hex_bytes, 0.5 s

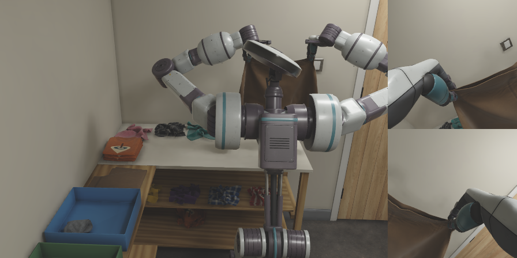R 629 429 1928, 2 90 44, 4 -44 90, 0, tips 21 49 154, 29 68 155, 5 62 154. L 295 436 1942, 3 90 44, -5 44 -90, 0, tips 22 -46 154, 31 -63 155, 4 -58 154. Base. Camera 1815, 0 41 91, 100 0 0

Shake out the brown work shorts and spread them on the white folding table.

7AF7F880779A7FE7FBFF98008008008008008008008008007BC7FE7FC85F7F1809FF8800800800800800800800800800800800800
